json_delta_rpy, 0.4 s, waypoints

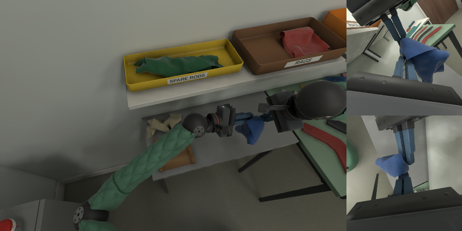R 637 -150 251, 35 1 -94, 94 2 35, 2. L 664 -114 226, 0 -100 -10, -50 9 -86, 7. Base. Camera 417 211 748, 52 -9 -85, -21 -98 -3

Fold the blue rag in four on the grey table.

{"right": {"position": {"x": -0.5, "y": 0.2, "z": 0.7}, "rotation": {"roll": 0.1, "pitch": -0.1, "yaw": 0.1}, "grip": 0.00}, "left": {"position": {"x": -0.1, "y": 0.3, "z": 0.3}, "rotation": {"roll": 0.0, "pitch": 0.7, "yaw": 0.3}, "grip": 0.05}, "base": {"forward": -0.1, "left": 0.0, "turn_left": 0.0}}
